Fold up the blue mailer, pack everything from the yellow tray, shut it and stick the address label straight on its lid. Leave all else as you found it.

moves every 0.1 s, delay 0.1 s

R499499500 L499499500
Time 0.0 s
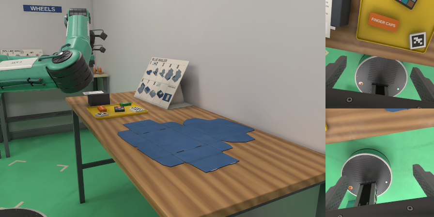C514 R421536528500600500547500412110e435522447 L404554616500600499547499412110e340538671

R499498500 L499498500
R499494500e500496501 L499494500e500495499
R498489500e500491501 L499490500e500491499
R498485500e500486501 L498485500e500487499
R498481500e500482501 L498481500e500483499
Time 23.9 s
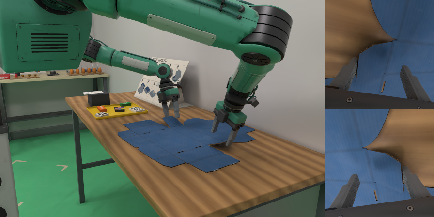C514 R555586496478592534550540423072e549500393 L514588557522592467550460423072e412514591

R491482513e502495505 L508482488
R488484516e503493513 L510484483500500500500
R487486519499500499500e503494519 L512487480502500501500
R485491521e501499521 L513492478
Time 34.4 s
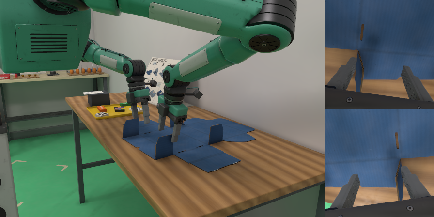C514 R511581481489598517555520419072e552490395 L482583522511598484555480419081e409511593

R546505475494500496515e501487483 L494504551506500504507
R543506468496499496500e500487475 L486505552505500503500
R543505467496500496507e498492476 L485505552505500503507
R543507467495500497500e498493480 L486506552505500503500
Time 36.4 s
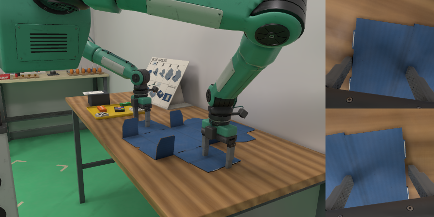C514 R545596461498600502556503417089e551489384 L478598561502600497556497417086e398507597

R496503503
R496502504500499500500 L501502495500500500500
R496500504494499496500 L501500495505500504500
R496497504488499492506 L502497495512500508507
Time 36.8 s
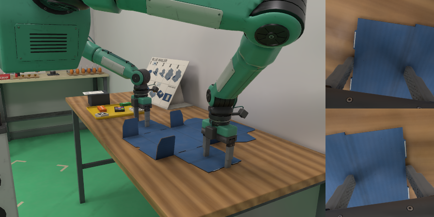C514 R545596461499600502555503417087e550489384 L478598561501600498556497417086e398507597

R496496504485499490500 L502495495515500511500
R495495505486499490500e503497540 L503495494514500510500
R494492507491499494500 L503492493509500506500
R493488509 L505488491502500502500
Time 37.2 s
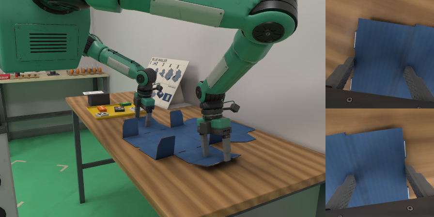C514 R545593461514597480553475419086e552487400 L478594561486597520554525420085e411507594

R491483511505499503500 L507483488495501497500
R489480513510499506500 L508480485491501494500e494491505
R489482514513499509500 L508481484488500491500
R491486511514500510500 L506485487485500490500
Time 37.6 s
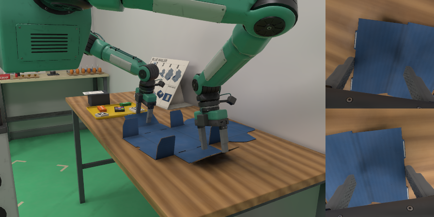C514 R544587464512598483554479419085e553484397 L480588558488598517555521419085e410505595

R499497499516500511500 L498498500484501490500
R507510486516499511500 L489511512484500490500
R510524482515500510500 L487524515485500490500
R509530484513500509500e491516473 L489530514487500491500
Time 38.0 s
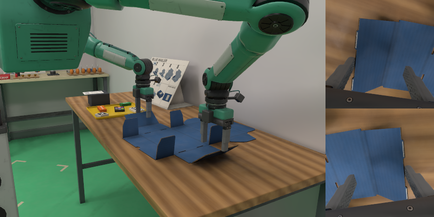C514 R544585463498600503556504417083e551484382 L479587559501600496555496417083e397503598

R505521490508500505500e495509486 L494520509492500494503
R502507496 L497507503
R499500499501500500500 L499500500500500499496
hold
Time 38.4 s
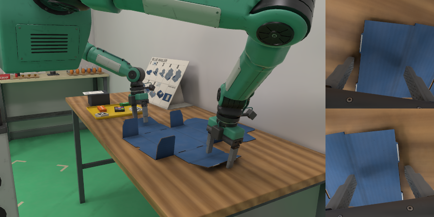C514 R547594459490598516555519419083e548488374 L476595563510598484554481418086e388506598

hold
hold
R497499504501500501500 L503499495499499500500
R494497509502500502500 L506497491497499498500
